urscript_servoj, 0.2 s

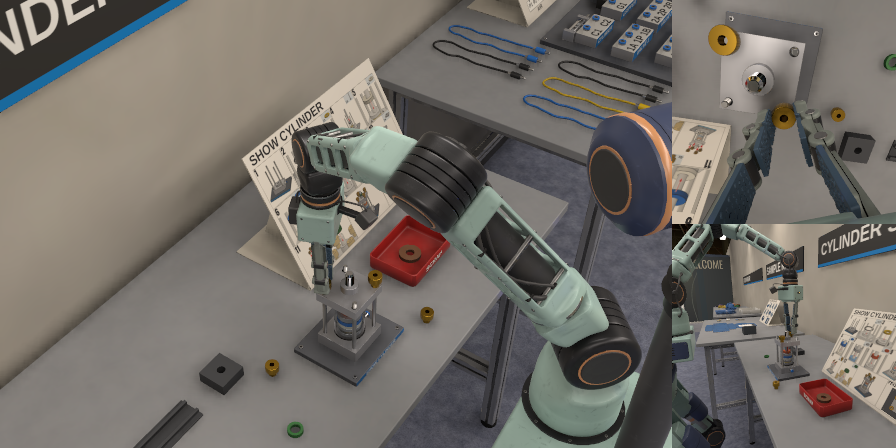R joints -40 37 -59 107 36 58 125, 492 -39 183, 0 -1 -100, -36 93 -1, 24. Torso joints 371. Camera -104 858 1289, 40 -62 -67, -85 -53 -1
servoj([-0.6915, 0.6391, -1.0213, 1.8598, 0.6293, 1.0138, 2.1767])
rq_move(211)
set_torso([0.371])

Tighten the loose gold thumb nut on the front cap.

servoj([-0.6923, 0.6397, -1.0227, 1.8600, 0.6304, 1.0144, 2.1843])
rq_move(187)
